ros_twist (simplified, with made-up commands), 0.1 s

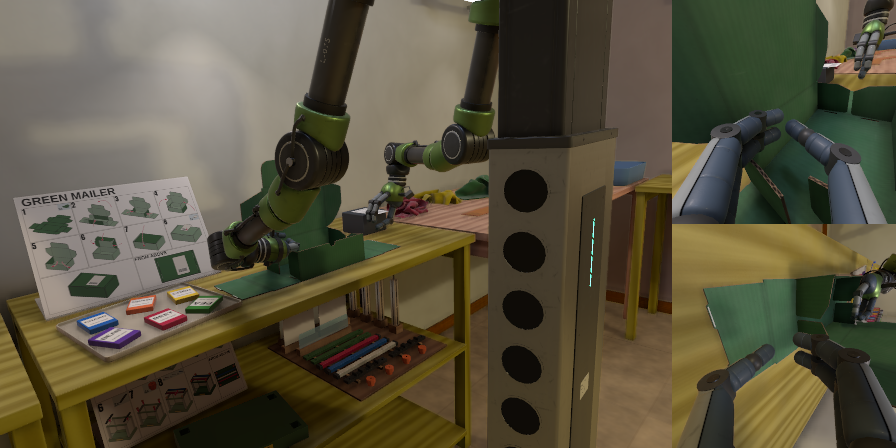R 498 -279 78, 6 75 -66, 5 66 75, 20, tips 0 -19 145, 12 18 146, -12 18 146. L 553 44 85, 55 -83 -10, -82 -52 -23, 3, tips 0 10 145, 12 -9 147, -12 -10 147. Base. Camera -368 765 373, 69 -69 -21, -72 -70 -7

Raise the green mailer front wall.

right_twist: {linear: {x: -0.016, y: -0.037, z: -0.031}, angular: {x: 0.00, y: 0.00, z: 0.00}}
right_gripper: {position: 0.021}
right_thumb: {thumb_x: 0.000, thumb_y: 0.000, thumb_z: 0.000}
right_index: {index_x: 0.000, index_y: 0.000, index_z: 0.000}
right_middle: {middle_x: 0.000, middle_y: 0.000, middle_z: 0.000}
left_twist: {linear: {x: 0.000, y: 0.000, z: 0.000}, angular: {x: 0.00, y: 0.00, z: 0.00}}
left_gripper: {position: 0.003}
left_thumb: {thumb_x: 0.000, thumb_y: 0.000, thumb_z: 0.000}
left_index: {index_x: 0.000, index_y: 0.000, index_z: 0.000}
left_middle: {middle_x: 0.000, middle_y: 0.000, middle_z: 0.000}
cmd_vel: {linear: {x: 0.000, y: 0.000}, angular: {z: 0.00}}
